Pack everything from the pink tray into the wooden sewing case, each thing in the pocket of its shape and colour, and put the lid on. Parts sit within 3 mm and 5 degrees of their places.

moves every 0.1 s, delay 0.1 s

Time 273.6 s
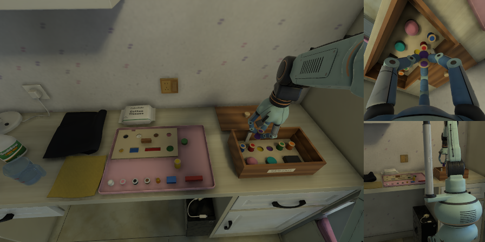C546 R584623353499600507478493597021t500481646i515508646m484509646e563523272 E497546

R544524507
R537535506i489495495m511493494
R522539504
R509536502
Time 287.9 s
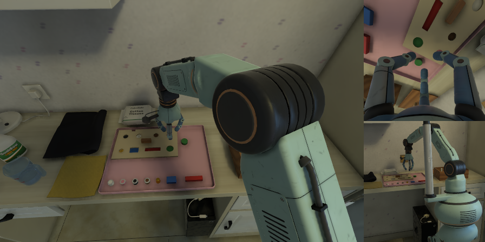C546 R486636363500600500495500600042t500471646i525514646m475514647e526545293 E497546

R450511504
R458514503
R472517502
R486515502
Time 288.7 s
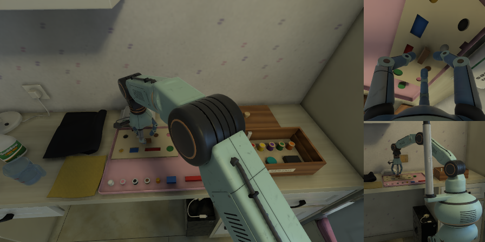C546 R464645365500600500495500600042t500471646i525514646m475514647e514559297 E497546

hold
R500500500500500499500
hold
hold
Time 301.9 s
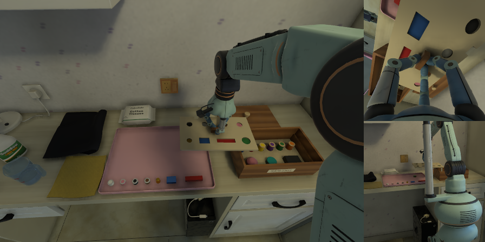C546 R542621354499600499495501600013t500483647i508508645m487508644e553525275 E497546

R551493494
R552494493499501499500
R552495493
R552497494
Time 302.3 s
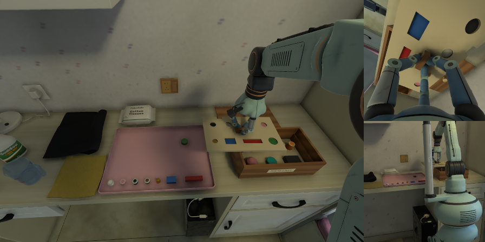C546 R565618351500600497496503600013t500483647i508508645m487508644e559523272 E497546

R552499494
R550505494
R545511494
R531518496
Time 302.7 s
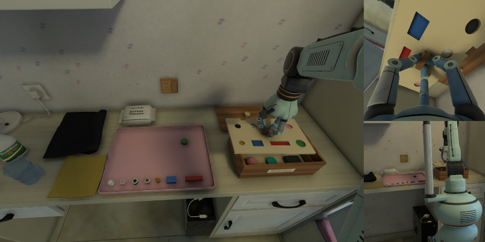C546 R588619349500600497496503600013t500483647i508508645m487508644e565524273 E497546

R517522498499500500500
R506516499
R501507500
hold
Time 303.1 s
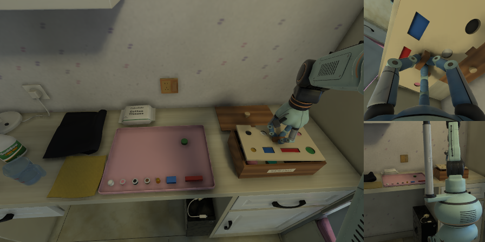C546 R595627347500600496496504600013t500483647i508508645m487508644e567526276 E497546

hold
hold
hold
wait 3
R500503501499498498500
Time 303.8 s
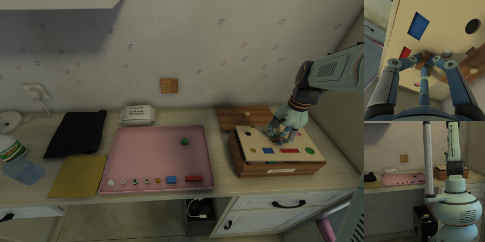C546 R594627348500600496496504600013t500483647i508508645m487508644e567526276 E497546

R500506501499497496500
R500506501499498497500
R500505500
R500505499
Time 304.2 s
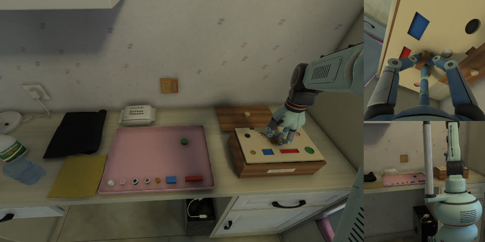C546 R595629348504600495493505600013t500483647i508508645m487508644e567527278 E497546

R500505499
hold
R500501500
hold
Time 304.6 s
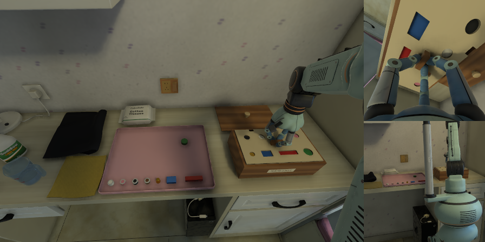C546 R595631348504600495493505600013t500483647i508508645m487508644e567527278 E497546

hold
hold
R500501500
R500503500
R500505500
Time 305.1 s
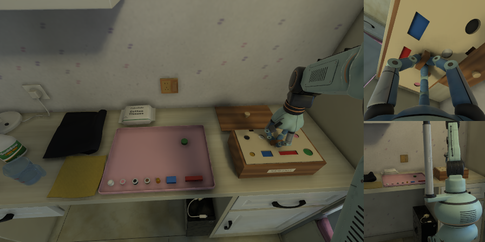C546 R595632348504600495493505600013t500483647i508508645m487508644e567527279 E497546

R500505500
R500505500
R500505500
R500505500
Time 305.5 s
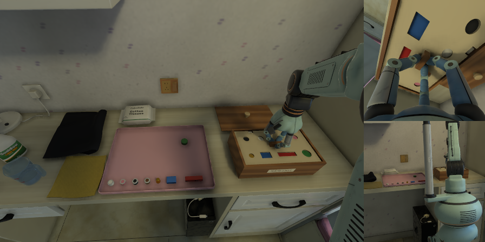C546 R595634348504600495493505600013t500483647i508508645m487508644e568528280 E497546

R500505500
R499505500
R499505500
R500505500
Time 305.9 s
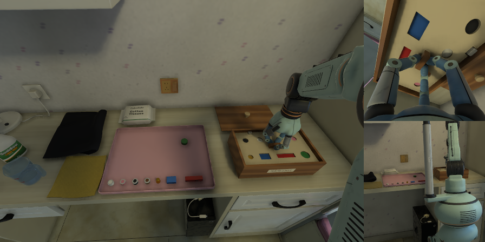C546 R594637348504600495493505600013t500483647i508508645m487508644e568529281 E497546

R500505500
R500505500
R500504500
hold
